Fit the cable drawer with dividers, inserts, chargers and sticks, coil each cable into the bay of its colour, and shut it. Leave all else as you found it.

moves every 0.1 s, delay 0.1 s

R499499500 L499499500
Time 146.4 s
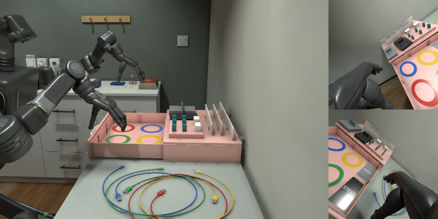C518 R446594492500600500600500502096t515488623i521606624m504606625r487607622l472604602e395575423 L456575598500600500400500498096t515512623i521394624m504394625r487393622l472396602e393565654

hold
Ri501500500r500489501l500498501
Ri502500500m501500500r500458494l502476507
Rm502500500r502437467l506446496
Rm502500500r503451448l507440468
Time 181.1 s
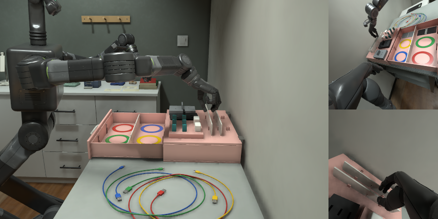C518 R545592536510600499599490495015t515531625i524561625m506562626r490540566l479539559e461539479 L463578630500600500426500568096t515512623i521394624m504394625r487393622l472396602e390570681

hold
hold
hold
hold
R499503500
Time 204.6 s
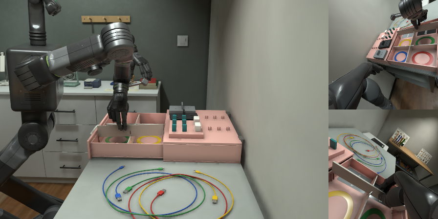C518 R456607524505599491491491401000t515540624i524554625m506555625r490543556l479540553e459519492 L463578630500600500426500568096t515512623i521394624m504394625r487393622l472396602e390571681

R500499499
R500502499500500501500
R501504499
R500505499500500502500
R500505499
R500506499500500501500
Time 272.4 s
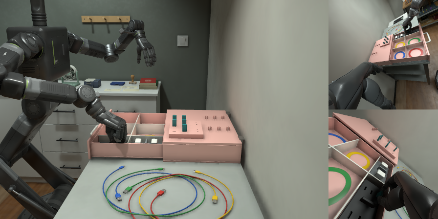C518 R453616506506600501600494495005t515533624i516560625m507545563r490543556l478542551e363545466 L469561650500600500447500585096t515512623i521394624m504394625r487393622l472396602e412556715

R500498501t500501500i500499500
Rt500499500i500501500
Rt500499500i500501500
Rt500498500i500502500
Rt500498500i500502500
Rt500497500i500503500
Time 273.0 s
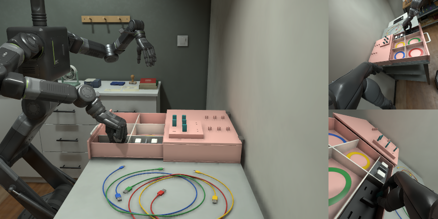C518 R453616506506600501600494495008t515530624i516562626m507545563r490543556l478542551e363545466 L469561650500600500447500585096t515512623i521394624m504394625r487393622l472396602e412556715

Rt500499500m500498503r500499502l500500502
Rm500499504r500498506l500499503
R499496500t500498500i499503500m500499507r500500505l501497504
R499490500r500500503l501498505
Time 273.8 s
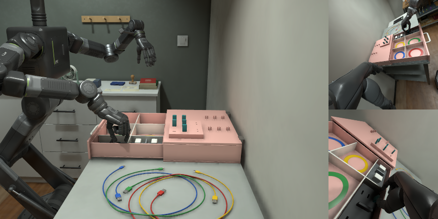C518 R457611506506600501600494495014t515527624i515568626m507544570r490541563l478540557e365545466 L469561650500600500447500585096t515512623i521394624m504394625r487393622l472396602e412556715

R555479504499500500500m500500502
R556479504m500500502r500499501l501500501
R556479504m500500502r500499501
R555479504
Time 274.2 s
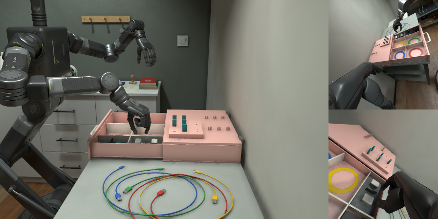C518 R478604507505600500600495495014t515527624i515568626m506543573r490541565l478539559e380554472 L469561650500600500447500585096t515512623i521394624m504394625r487393622l472396602e412556715

R555479504
R556479504
R553480504
R548482503
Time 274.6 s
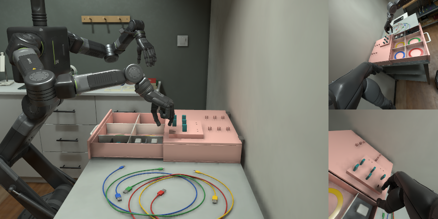C518 R500596509505600500600495495014t515527624i515568626m506543574r490540566l479539560e399556483 L469561650500600500447500585096t515512623i521394624m504394625r487393622l472396602e412556715

R538487502499500499500
R524496501
R511502500
hold
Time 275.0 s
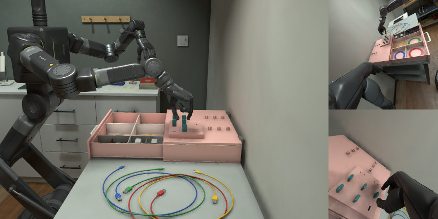C518 R516591510505600500600495496014t515527624i515568626m506543574r490540566l479539560e413552493 L469561650500600500447500585096t515512623i521394624m504394625r487393622l472396602e412556715

hold
hold
hold
hold
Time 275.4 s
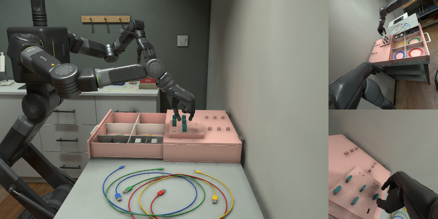C518 R517592510506600500600494495014t515527624i515568626m506543574r490540566l479539560e413553494 L469561650500600500447500585096t515512623i521394624m504394625r487393622l472396602e412556715

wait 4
R499502499
R499506499
R499511499500500501500
R499513500
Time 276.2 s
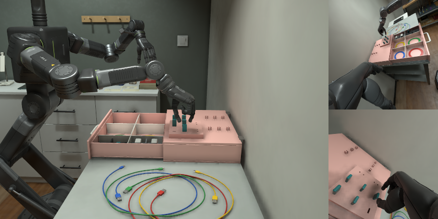C518 R517594509506600500600494495014t515527624i515568626m506543574r490540566l479539560e413553494 L469561650500600500447500585096t515512623i521394624m504394625r487393622l472396602e412556715

R499511500
R499508500
R499504500
hold
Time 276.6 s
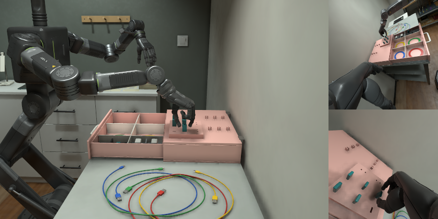C518 R517598509505600500600495495014t515527624i515568626m506543574r490540566l479539560e413555495 L469561650500600500447500585096t515512623i521394624m504394625r487393622l472396602e412556715

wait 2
Rt500505500i501493499
hold
Ri501494500
Rt500504500i500496500
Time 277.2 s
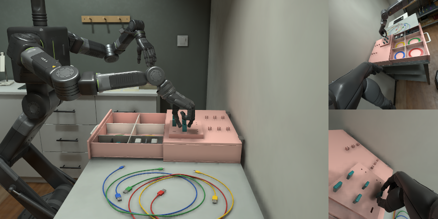C518 R517599509505600500600495495008t515530624i516563625m506543574r490540566l479539560e413555495 L469561650500600500447500585096t515512623i521394624m504394625r487393622l472396602e412556715

Rt500504500i500495500
Rt500502499i500497499
Rt501506498i501493498m500500498r500500499l500500498
Rt501511496i502489496m500500497r500500497
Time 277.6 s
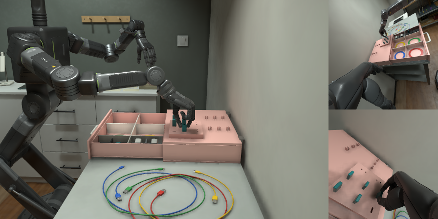C518 R517599509505600500600495495005t515531625i515560626m506543574r490540566l479539560e413555495 L469561650500600500447500585096t515512623i521394624m504394625r487393622l472396602e412556715

Rm500500497l501500497
Rt501512497i502488496m500500497r500500497
Rm500500497r500500497l501501498
Rm500500497l500500498
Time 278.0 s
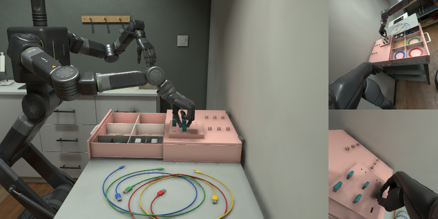C518 R517599509505600500600495495004t515532624i516559625m506544570r490540562l479539556e413555495 L469561650500600500447500585096t515512623i521394624m504394625r487393622l472396602e412556715

Rm500500497r500500497l500500498
hold
R499495500m500500497r500501497l500501498
R499489500
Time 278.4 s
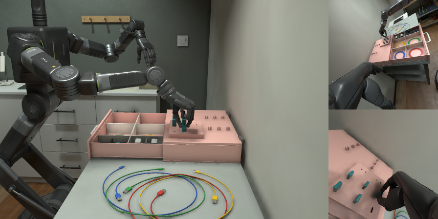C518 R517599509505600500600495495004t515532624i516559625m506544567r490540559l479540554e413555495 L469561650500600500447500585096t515512623i521394624m504394625r487393622l472396602e412556715

R491483500m500500497r500501498l500501498
R476482499
R460488498
R447498498i502489496m500501499r500501499l500501499
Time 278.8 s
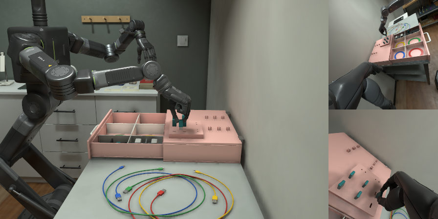C518 R512593509505600499600495495004t515532624i516559625m506544564r490541557l478541552e410554491 L469561650500600500447500585096t515512623i521394624m504394625r487393622l472396602e412556715

R441506498
R438509498
R439509499
R439509499500500501500
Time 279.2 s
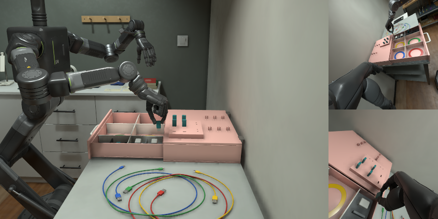C518 R489595508506600499600494495005t515532624i516559625m506545563r490542556l478542551e393554478 L469561650500600500447500585096t515512623i521394624m504394625r487393622l472396602e412556715

R438509499
R438509499
R438509499
R439509499
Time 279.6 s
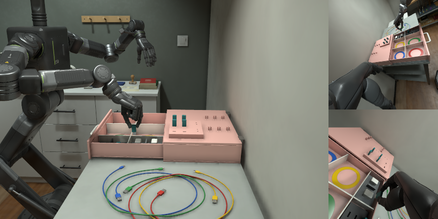C518 R462599508505600499600494495005t515532624i516559625m506545563r490542556l478542551e369545467 L469561650500600500447500585096t515512623i521394624m504394625r487393622l472396602e412556715

R440510499
R445511499
R454513499
R467517500
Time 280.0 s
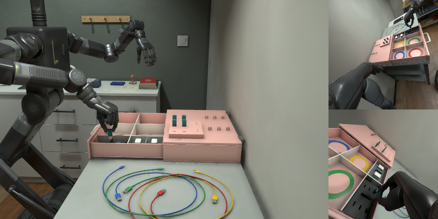C518 R443603507505600499600495495005t515532624i516559625m506545563r490542556l478542551e356535464 L469561650500600500447500585096t515512623i521394624m504394625r487393622l472396602e412556715

R481520500
R492520500
R498514500
R500507500
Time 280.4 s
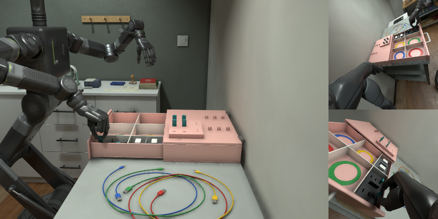C518 R436611507505600499600495495005t515532624i516559625m506545563r490542556l478542551e352530464 L469561650500600500447500585096t515512623i521394624m504394625r487393622l472396602e412556715

hold
hold
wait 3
R501499501
hold
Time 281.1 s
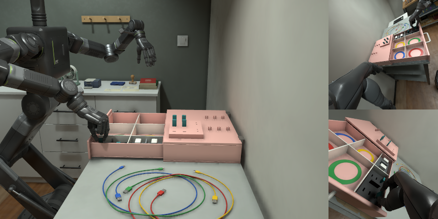C518 R436612507505600499600495495005t515532624i516559625m506545563r490542556l478542551e353531464 L469561650500600500447500585096t515512623i521394624m504394625r487393622l472396602e412556715

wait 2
R501500500
R501501500499499501500
R501503500499498501500
R500504500t502512496i501490497r499501500
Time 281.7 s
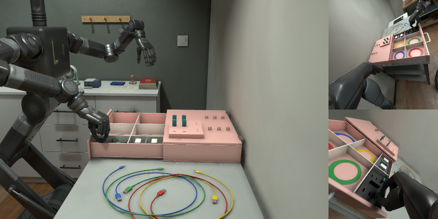C518 R436612507504600499600496495005t515532624i516559625m506545563r490542556l478542551e353532464 L469561650500600500447500585096t515512623i521394624m504394625r487393622l472396602e412556715

R499505500
R499506501
R500499501
R500498500
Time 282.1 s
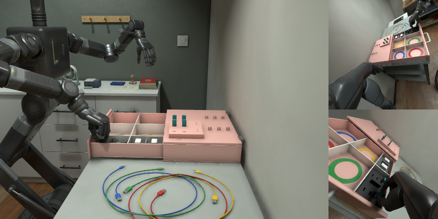C518 R436614507504600498600495497004t515533624i516559625m506545563r490543556l478542551e354533464 L469561650500600500447500585096t515512623i521394624m504394625r487393622l472396602e412556715

hold
hold
hold
hold
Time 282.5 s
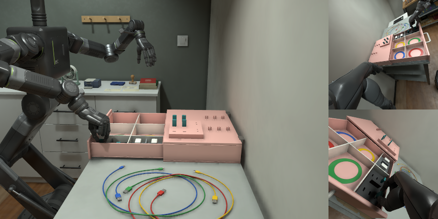C518 R436613507504600499600496497004t516533624i516560626m506545563r490543556l478542551e354532464 L469561650500600500447500585096t515512623i521394624m504394625r487393622l472396602e412556715

Rt502516495i503483494
R500500501t503524491i504476489
R500501501i504476489
R500502500t503524491i503476489
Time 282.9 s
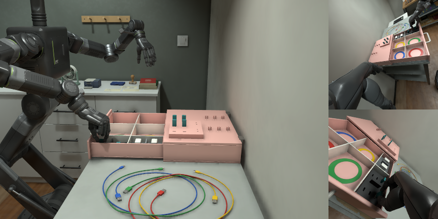C518 R436613507504600498600496497004t516533624i517559626m506545563r490543556l478542551e354532464 L469561650500600500447500585096t515512623i521394624m504394625r487393622l472396602e412556715

R499502500
R500502500
R500501501
R500501501
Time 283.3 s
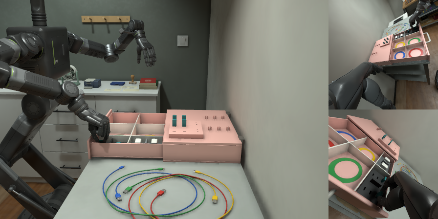C518 R436614507504600498600496497004t515533624i516559625m506545563r490543556l478542551e354533464 L469561650500600500447500585096t515512623i521394624m504394625r487393622l472396602e412556715

R500501501
R500501500
R500502500
hold
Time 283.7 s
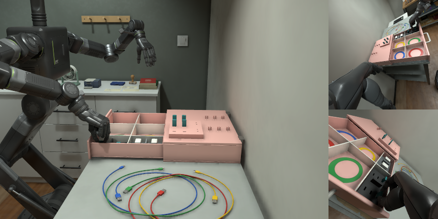C518 R436615507504600499600496497004t515533624i516559625m506545563r490543556l478542551e354533464 L469561650500600500447500585096t515512623i521394624m504394625r487393622l472396602e412556715

R500502501
hold
R500502501
R500502500
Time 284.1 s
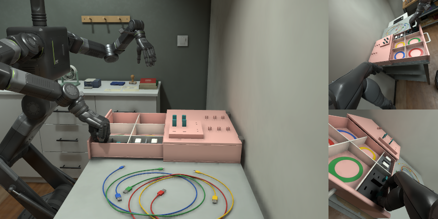C518 R436616507504600498600496497004t515533624i516559625m506545563r490543556l478542551e354534464 L469561650500600500447500585096t515512623i521394624m504394625r487393622l472396602e412556715

hold
R499502500
R500502500
R500501500
R500500500
hold
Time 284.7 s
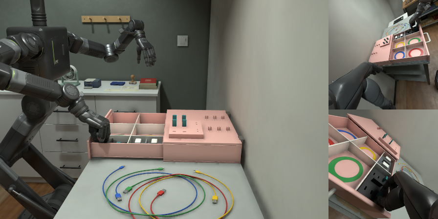C518 R436616507504600498600496497004t515533624i516559625m506545563r490543556l478542551e355534464 L469561650500600500447500585096t515512623i521394624m504394625r487393622l472396602e412556715

R500499499
R499498500
hold
R499498502
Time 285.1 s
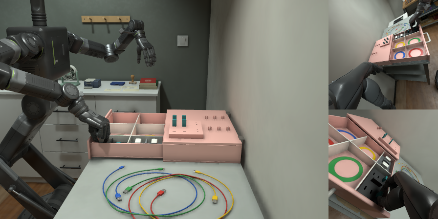C518 R436616507504600499600496497004t515533624i516559625m506545563r490543556l478542551e354534464 L469561650500600500447500585096t515512623i521394624m504394625r487393622l472396602e412556715

R500498502
R500499502
R501501501
R500502501
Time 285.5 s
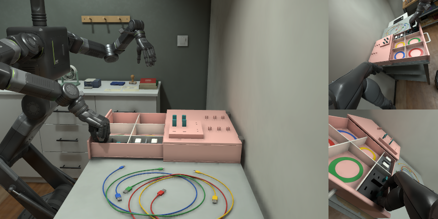C518 R436616508504600498600496497004t515533624i516559625m506545563r490543556l478542551e355534464 L469561650500600500447500585096t515512623i521394624m504394625r487393622l472396602e412556715

R500502501
R499502501
hold
R500501500
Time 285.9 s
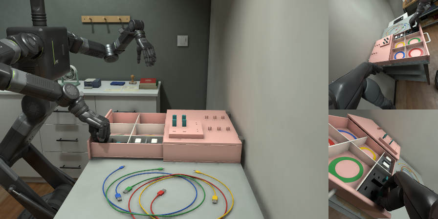C518 R436616508504600498600496497004t515533624i516559625m506545563r490543556l478542551e355534464 L469561650500600500447500585096t515512623i521394624m504394625r487393622l472396602e412556715

R501500500
hold
R501500500
R501499499
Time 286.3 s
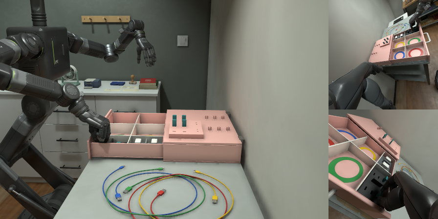C518 R436616507504600498600496497004t515533624i516559625m506545563r490543556l478542551e355534464 L469561650500600500447500585096t515512623i521394624m504394625r487393622l472396602e412556715

hold
R501498499
R501498498
hold
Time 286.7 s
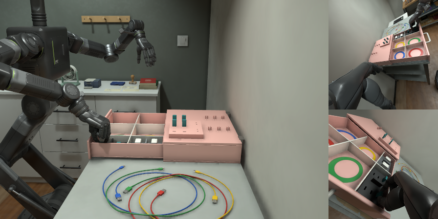C518 R437616507504600498600496497004t515533624i516559625m506545563r490543556l478542551e355534464 L469561650500600500447500585096t515512623i521394624m504394625r487393622l472396602e412556715

R500500499t502525490
R500501500
R500502500
R500503500
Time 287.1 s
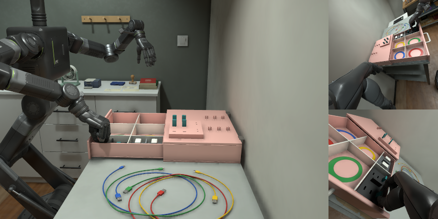C518 R437616507504600499600496497004t515533624i516559625m506545563r490543556l478542551e354534464 L469561650500600500447500585096t515512623i521394624m504394625r487393622l472396602e412556715

hold
R501502501
R500502501
hold
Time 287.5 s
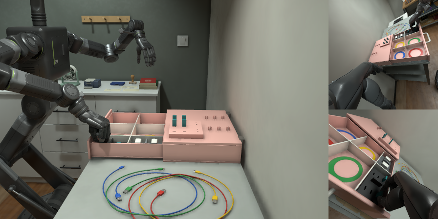C518 R436616507504600499600496497004t515533624i516559625m506545563r490543556l478542551e355534464 L469561650500600500447500585096t515512623i521394624m504394625r487393622l472396602e412556715

hold
hold
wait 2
R499501499
R499500499
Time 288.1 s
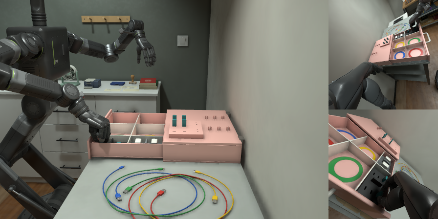C518 R436616507504600498600496497004t515533624i516559625m506545563r490543556l478542551e355534464 L469561650500600500447500585096t515512623i521394624m504394625r487393622l472396602e412556715

R499500499
R498500500
R497499501
hold
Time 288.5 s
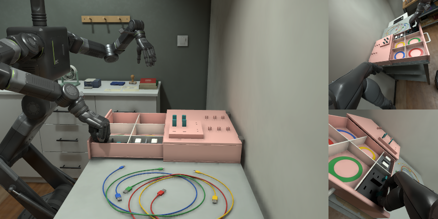C518 R436616507504600498600496497004t515533624i516559625m506545563r490543556l478542551e354533464 L469561650500600500447500585096t515512623i521394624m504394625r487393622l472396602e412556715

R499500501
R500501501
R500502501
R500502500
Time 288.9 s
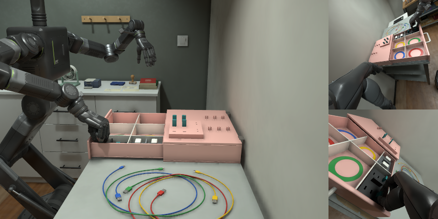C518 R436616507504600498600496497004t515533624i516559625m506545563r490543556l478542551e354534464 L469561650500600500447500585096t515512623i521394624m504394625r487393622l472396602e412556715

hold
R500501500
R499500501
R500500501
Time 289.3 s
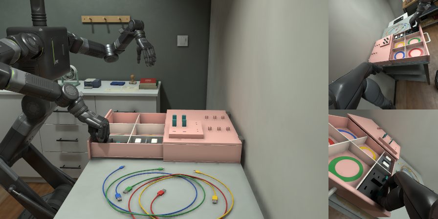C518 R436616507504600498600496497004t515533624i516559625m506545563r490543556l478542551e354534464 L469561650500600500447500585096t515512623i521394624m504394625r487393622l472396602e412556715

R500499501
R501499502
hold
R501498502
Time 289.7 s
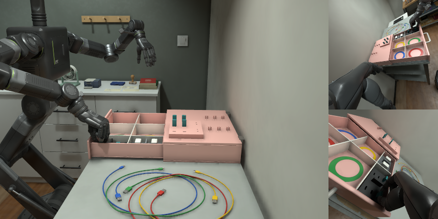C518 R436616507504600498600496497004t515533624i516559625m506545563r490543556l478542551e354534464 L469561650500600500447500585096t515512623i521394624m504394625r487393622l472396602e412556715

R502498502
R502499502
R501501501
R500501500
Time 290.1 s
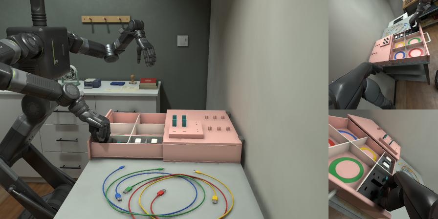C518 R436616508504600499600496497004t515533624i516559625m506545563r490543556l478542551e355534464 L469561650500600500447500585096t515512623i521394624m504394625r487393622l472396602e412556715

R500502500
R499502500
hold
R499501500
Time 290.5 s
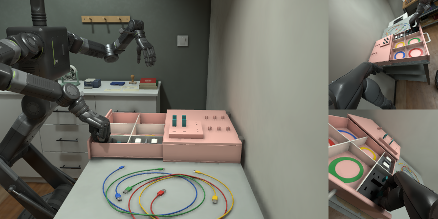C518 R436616508504600498600496497004t515533624i516559625m506545563r490543556l478542551e355535464 L469561650500600500447500585096t515512623i521394624m504394625r487393622l472396602e412556715

R500500500
R501500501
R500500501
R501498500
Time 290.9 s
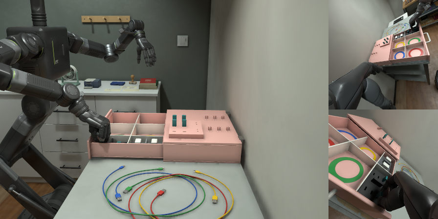C518 R436616508504600498600496497004t515533624i516559625m506545563r490543556l478542551e355535464 L469561650500600500447500585096t515512623i521394624m504394625r487393622l472396602e412556715

R502499499
R502499499
R502498499
R501498499
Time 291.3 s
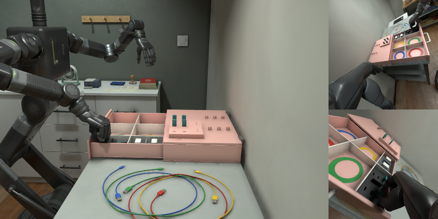C518 R437616508504600499600496497004t515533624i516559625m506545563r490543556l478542551e355535464 L469561650500600500447500585096t515512623i521394624m504394625r487393622l472396602e412556715

R500500500
R500501501
R500502501
R500502501
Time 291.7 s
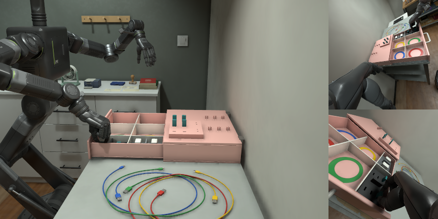C518 R437616507504600499600496497004t515533624i516559625m506545563r490543556l478542551e355534464 L469561650500600500447500585096t515512623i521394624m504394625r487393622l472396602e412556715

R501503500
R502502500
R502500498
R501500499
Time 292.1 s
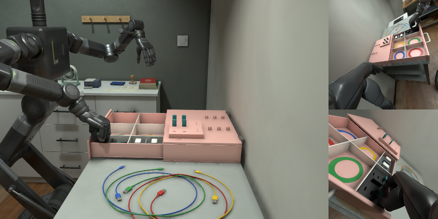C518 R437616507504600498600496497004t514533624i516559625m506545563r490543556l478542551e355535464 L469561650500600500447500585096t515512623i521394624m504394625r487393622l472396602e412556715

R500501500
hold
R500502500
R500502500
